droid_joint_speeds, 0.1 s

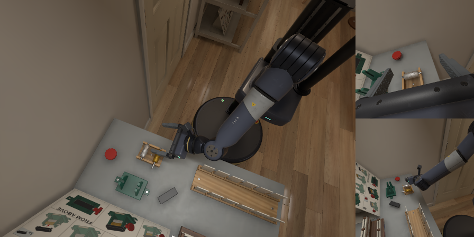R joints 8 52 83 -83 55 -53, 594 -256 152, 23 -85 -47, -97 -26 -1, 104. Torso joints 509. Camera 782 -117 859, -38 -17 -91, -57 82 9

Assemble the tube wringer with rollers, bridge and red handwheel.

[0.10, 0.47, -0.69, 0.31, -0.10, -0.46, 0.05, 0.000]
